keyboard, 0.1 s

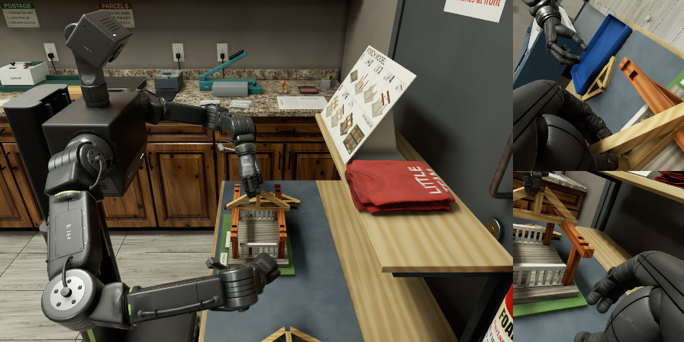R 2 639 615, -13 88 45, 68 -25 69, 26, tips 12 20 105, 19 59 106, 5 59 105, -8 34 56, -18 33 50. L -15 594 906, 23 97 -5, -4 6 100, 13, tips 12 -27 105, 17 -52 107, 4 -53 105, -8 -34 56, -18 -33 50. Base. Camera 812, 0 50 87, 100 0 0

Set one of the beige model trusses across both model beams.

R> d16 f16 s8 k3 q1 l1 x1 L> a2 r8 w4 k1 q2 j1 z15 thumb 0 4 0 index 1 -4 -1 middle 0 -3 0
